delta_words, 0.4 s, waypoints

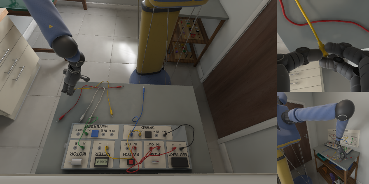R -350 738 446, -37 93 -8, -16 -15 -98, 0, tips 0 -12 159, 15 12 161, -15 3 158. Base. Camera 793, 7 86 51, 100 -8 0

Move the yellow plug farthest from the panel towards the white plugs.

R right 26 near 33 ccw 28 open 1t500508495i500490494m500498499
